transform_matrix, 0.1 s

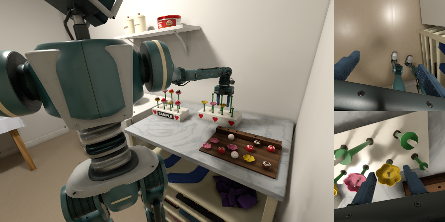R 241 -713 135, 0 1 -100, -89 -45 0, 53. L 473 317 269, 0 0 -100, 0 -100 0, 110. Base. Camera -513 -33 508, 87 -32 -38, -38 -92 -8
right matrix: 0.452 -0.892 -0.002 0.241 -0.892 -0.452 0.007 -0.713 -0.007 -0.002 -1.000 0.135; gripper: 0.053
left matrix: 1.000 0.001 0.000 0.473 0.001 -1.000 0.000 0.317 0.000 0.000 -1.000 0.269; gripper: 0.110
base: 0.000 0.000 0.000

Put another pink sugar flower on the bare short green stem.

right matrix: 0.452 -0.892 -0.002 0.241 -0.892 -0.452 0.007 -0.713 -0.007 -0.001 -1.000 0.140
